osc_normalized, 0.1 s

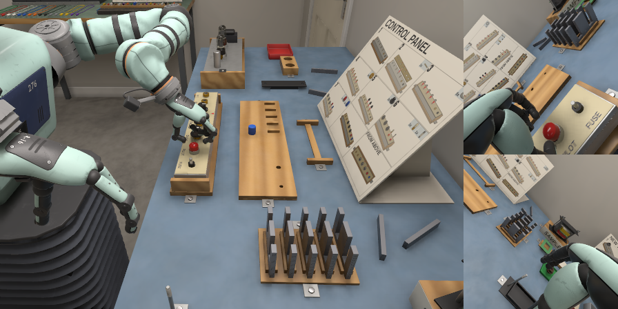R 397 -331 196, -1 0 -100, 100 0 -1, 81, tips 13 -10 103, 18 89 104, 3 90 105. L 469 14 61, 0 0 -100, -99 11 0, 23, tips 14 -15 91, 14 -63 92, 6 -37 62. Base. Camera 563 -573 457, -2 81 -59, 100 1 -1

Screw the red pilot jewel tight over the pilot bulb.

[0.000, 0.000, 0.000, 0.000, 0.000, 0.000, -1.00, 0.000, 0.000, 0.000, 0.000, 0.000, 0.000, 0.000, 0.000, 0.000, 0.000, 0.000, 0.000, 0.000, 0.000, 0.000, 0.42, 0.004, -0.024, -0.003, 0.004, 0.024, -0.002, 0.000, 0.000, 0.000, 0.000, 0.000, 0.000]
